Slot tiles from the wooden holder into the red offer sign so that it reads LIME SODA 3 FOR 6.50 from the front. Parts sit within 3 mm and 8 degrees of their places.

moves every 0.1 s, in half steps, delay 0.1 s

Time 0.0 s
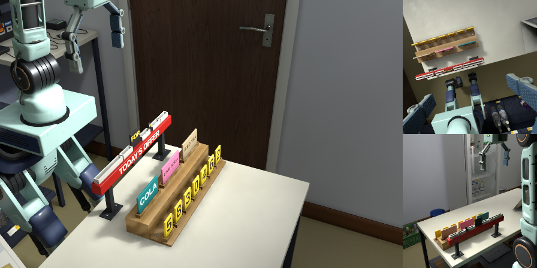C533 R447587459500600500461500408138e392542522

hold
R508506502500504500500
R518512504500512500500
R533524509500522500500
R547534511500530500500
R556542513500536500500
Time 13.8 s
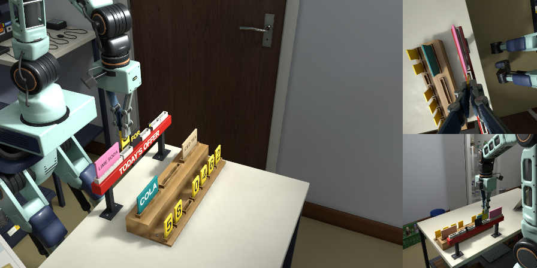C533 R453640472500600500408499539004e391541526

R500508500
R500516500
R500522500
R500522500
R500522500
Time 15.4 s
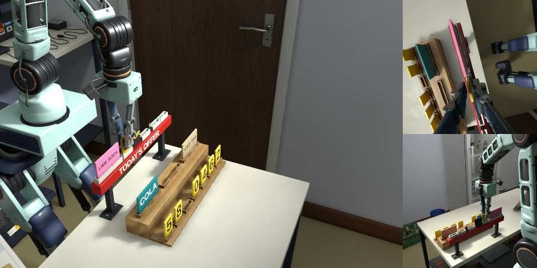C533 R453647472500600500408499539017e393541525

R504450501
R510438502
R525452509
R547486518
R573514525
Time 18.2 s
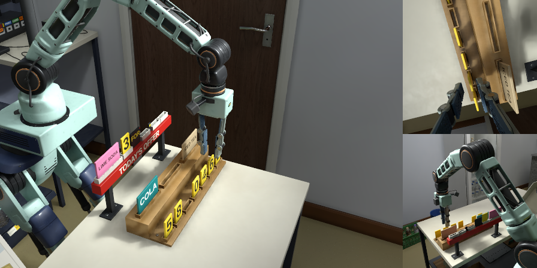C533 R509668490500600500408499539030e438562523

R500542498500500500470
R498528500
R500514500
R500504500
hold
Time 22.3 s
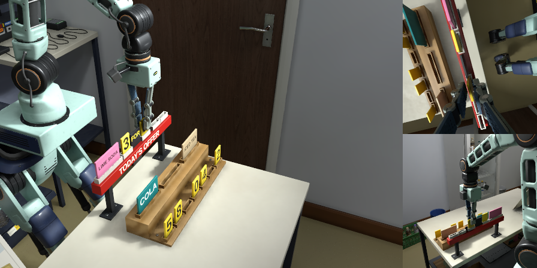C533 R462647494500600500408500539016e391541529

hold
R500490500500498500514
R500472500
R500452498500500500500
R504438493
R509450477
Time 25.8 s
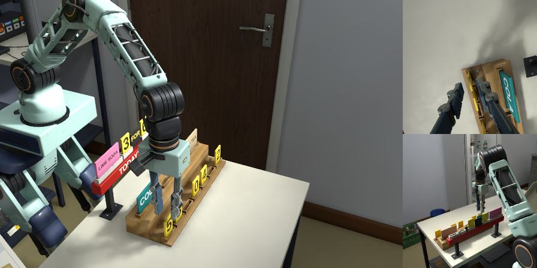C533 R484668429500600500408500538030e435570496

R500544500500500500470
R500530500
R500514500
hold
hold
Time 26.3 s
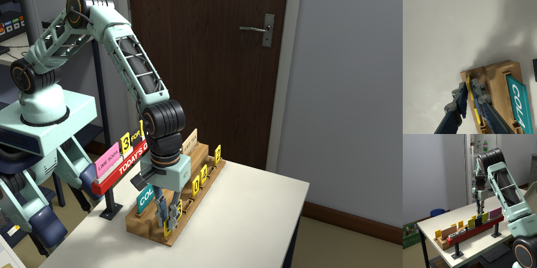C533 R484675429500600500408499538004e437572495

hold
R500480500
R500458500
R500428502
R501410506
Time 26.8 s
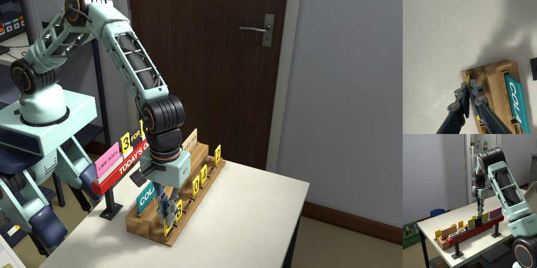C533 R484671429500600500408500538004e436570495

R498414528
R498430553
R494448578
R493462595
R494470601
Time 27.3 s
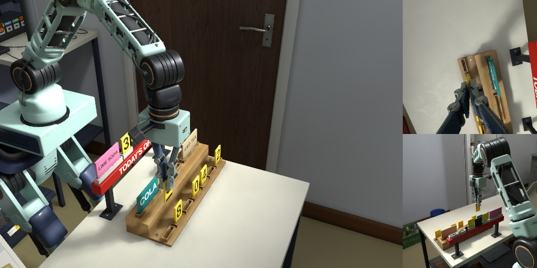C533 R483651440500600500408500539004e428560505

R494470603
R494470601
R494470603
R493470605
R493470605
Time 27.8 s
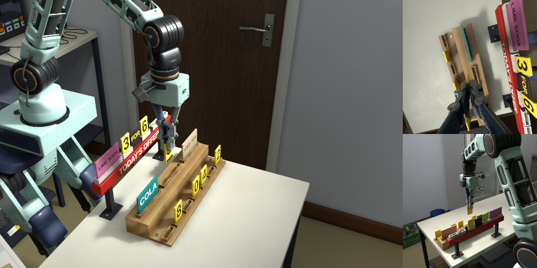C533 R481642470500600500408500539004e413547523

R494470601
R494472599
R491476596
R481482592
R463502572
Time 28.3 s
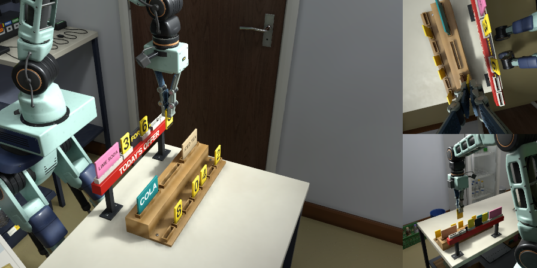C533 R479635497500600499408500539004e399542530

R449522549
R451528531
R464524519
R480514510
hold
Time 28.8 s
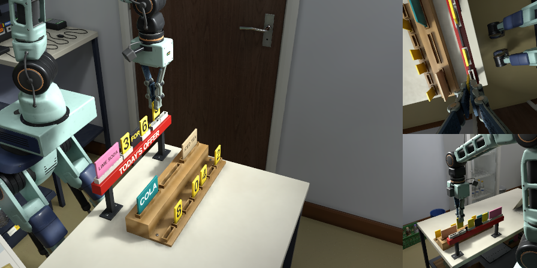C533 R468640508500600500408500538004e389541531

hold
R500500498
hold
hold
R500508500
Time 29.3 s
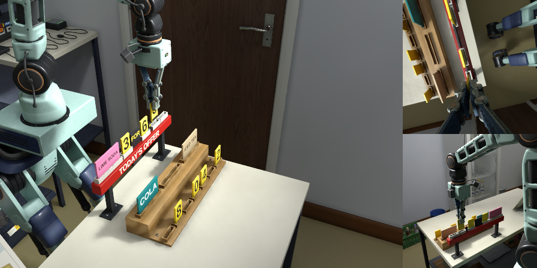C533 R468640508500600500408499539004e389541531

R500516498
R500522498500502498500
R500522500
R498520500500500500500
R500518500
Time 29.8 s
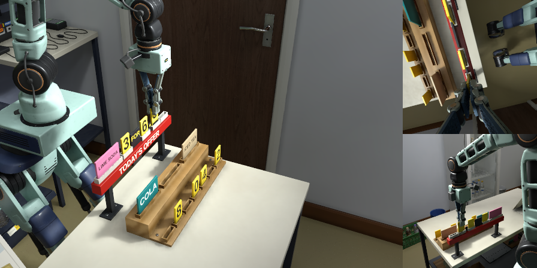C533 R468644508500600501408500539004e390541531

R500512500
hold
hold
R500502500500500500510
hold
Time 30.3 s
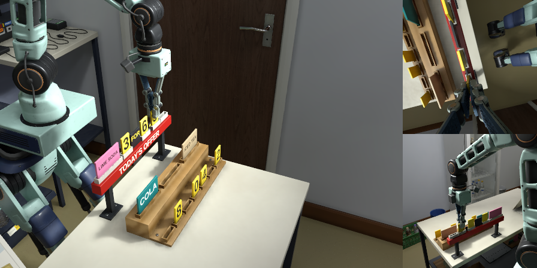C533 R468646508500600500408500539007e391541531

R500502500
hold
R500490500500500500514
R500474500
R502454498
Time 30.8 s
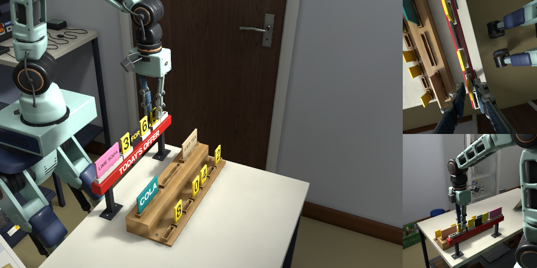C533 R468644508500600500408500539030e390541531

R505440497
R511448484
R523478468
R539508449
R548528434
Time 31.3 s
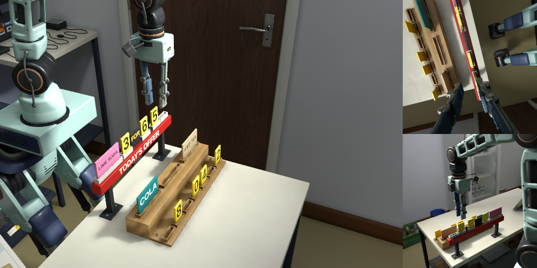C533 R473636501500600500408500539030e394541530

R554538425
R557540422
R556540424e587530483
R556540424
R556540426
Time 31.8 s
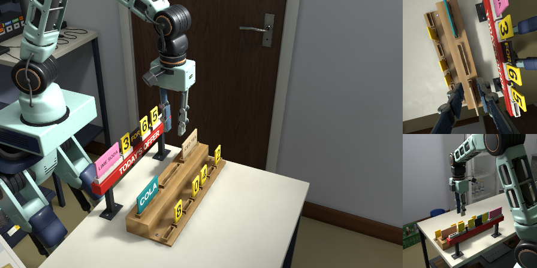C533 R486645483499600501408499539030e413547526

R556544426
R547552438
R535564456
R524566474
R512554490
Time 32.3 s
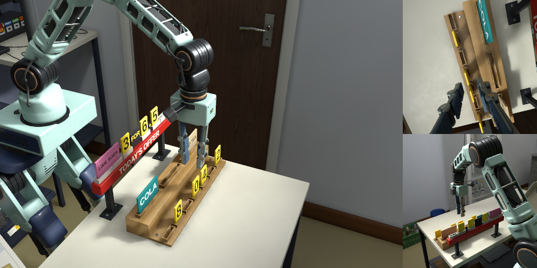C533 R498661466499600501408499539030e434561516

R504534499
hold
R500502500
hold
R500500500
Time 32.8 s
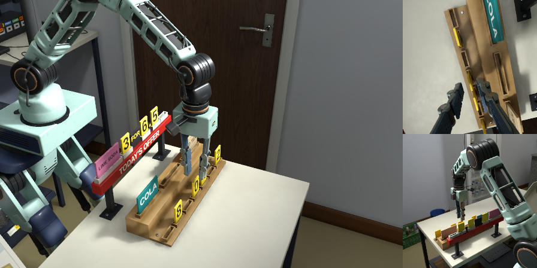C533 R499665466500600500408500539030e436562516

R500510500
R500524500
R500538500
R500544500
R500538500500500500470
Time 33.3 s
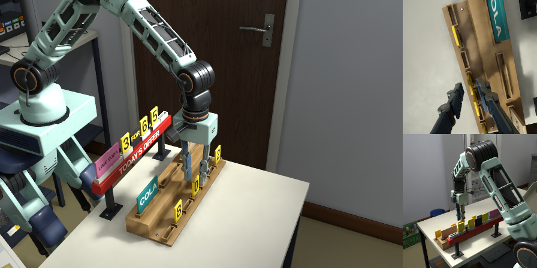C533 R499671466500600500408500539030e437563515

R500522500
R500508500
hold
hold
hold
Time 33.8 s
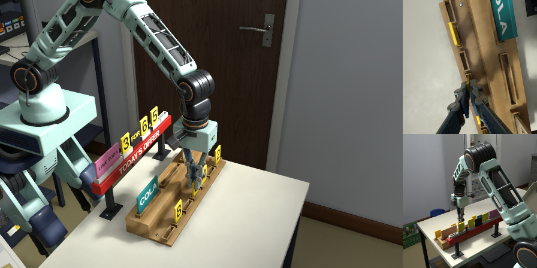C533 R499675466500600500408500539004e439565514

hold
hold
R500480500
R500458500
R500428502
R498410508
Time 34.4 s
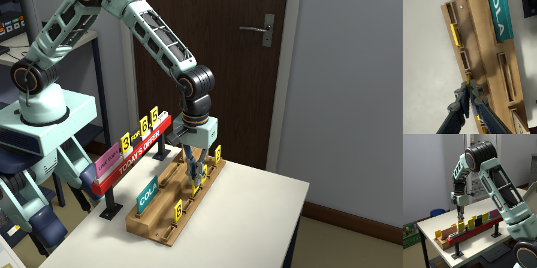C533 R499669466500600500408500539004e436562516

R493410527
R484420550
R475438573
R472450588
R471458592
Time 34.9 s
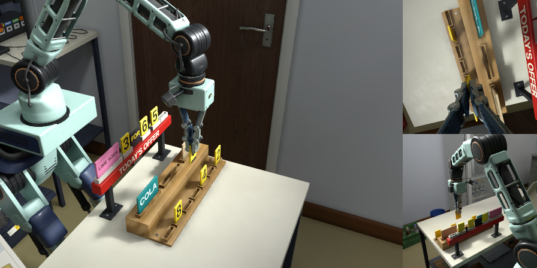C533 R495648478501600500408501539004e423551525

R471458594
R469458594
R469460592
R468464589
R463472584
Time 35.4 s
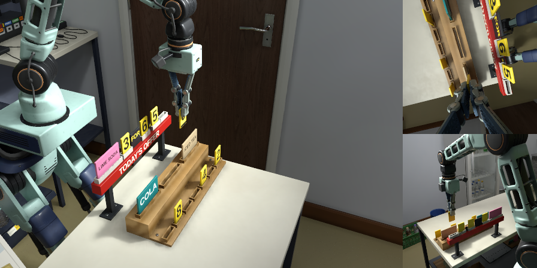C533 R487637503501600500408501539004e405544532

R452496568
R443518550
R447526530
R460524518
R480514508
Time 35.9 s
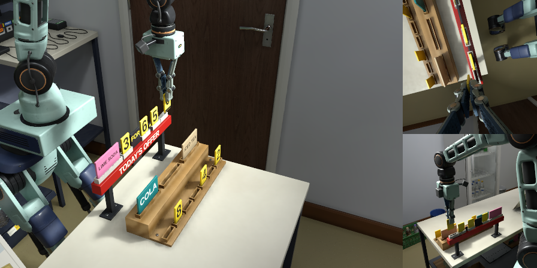C533 R474639518500600500408500539004e392541532

R493506503
hold
hold
R500508500
R500516500500498502500
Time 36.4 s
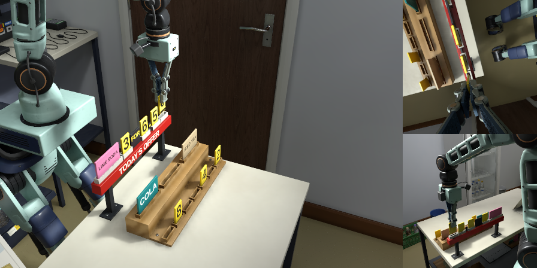C533 R473641519500600500408500539004e391541532

R500520500
R500522500
R500522500
R500518500
R500510500
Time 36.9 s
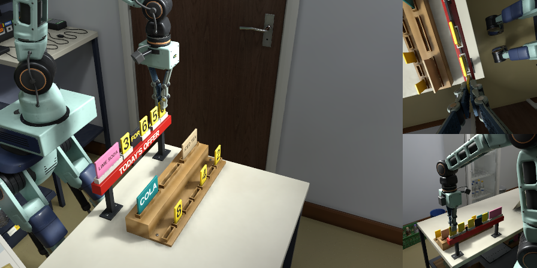C533 R473646518499600500408499538004e394541533

hold
hold
R500502500500502500510
hold
hold
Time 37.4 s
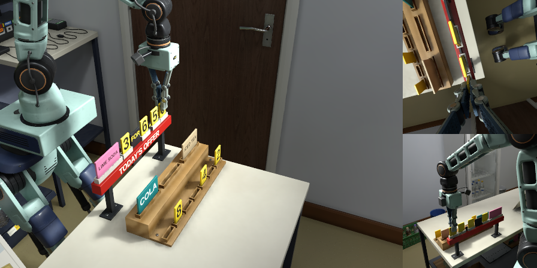C533 R473647518499600500408499539011e394541533

hold
hold
hold
R500490500500498500514
R500470500
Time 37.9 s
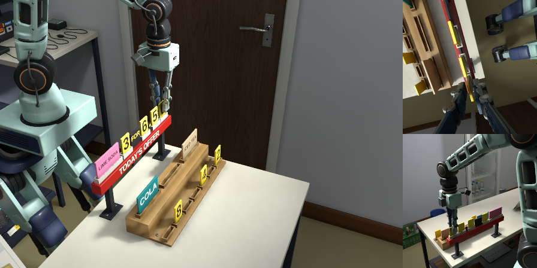C533 R473647518499600500408499539017e394541533

R503442496500500500500
R510416492
R518406481500500500540
R533408466500500500540
R538426461500500500540
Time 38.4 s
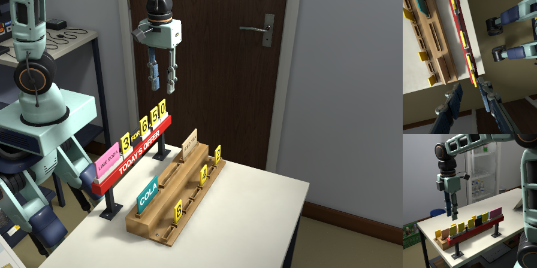C533 R476625514500600500408500539047e392541532

R533448468500500502540
R520468480500500500540
R508488489500500500540
R501498496500500500540
R500500500500500500535
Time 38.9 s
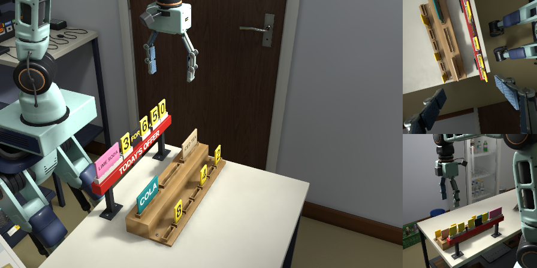C533 R481617509500600501408499539117e397542532

hold
hold
hold
hold
hold
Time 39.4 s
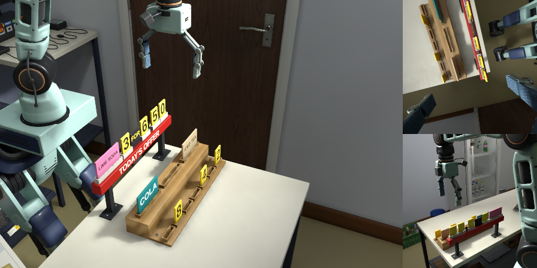C533 R481617509500600501408499539138e397542532

hold
hold
hold
hold
hold
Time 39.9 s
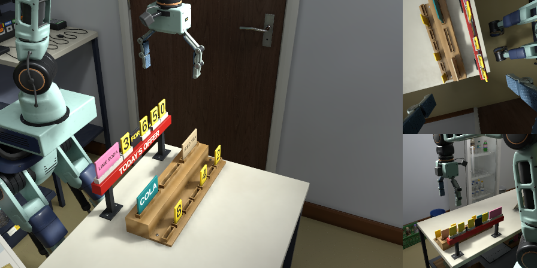C533 R481617510500600501408499539138e397542532

done
